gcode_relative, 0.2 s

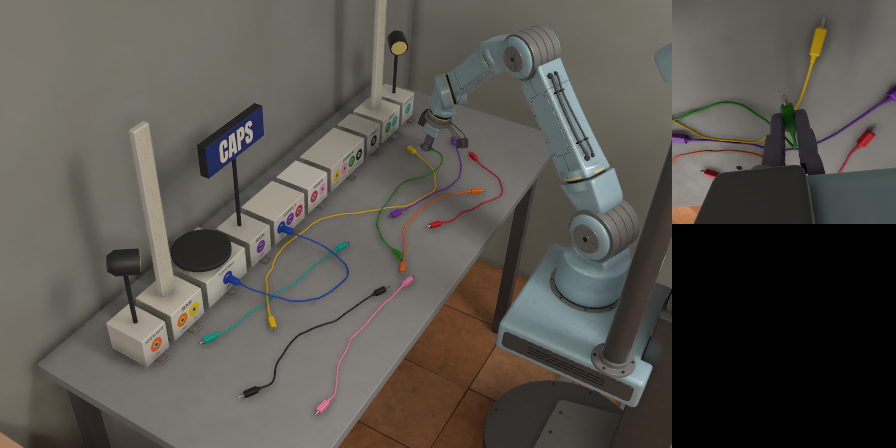R 587 -207 76, 26 1 -97, 0 -100 -1, 11. Base. Camera -166 1434 1286, 41 -65 -64, -84 -54 1

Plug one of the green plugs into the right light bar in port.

G91 G1 X0.0 Y0.0 Z0.0 A0.0 B0.0 C0.0 S0.0
M100 (base) 1.2 -10.8 0.0
